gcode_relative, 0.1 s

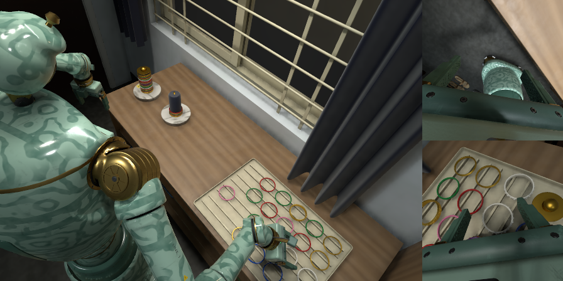R 233 -681 66, 22 -70 -68, -96 -30 0, 85. L 423 279 166, 1 0 -100, 17 -98 0, 110. Base. Camera -132 -501 980, 58 23 -78, 42 -90 5

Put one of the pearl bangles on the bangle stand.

T1 G91 G1 X-0.4 Y0.2 Z-8.6
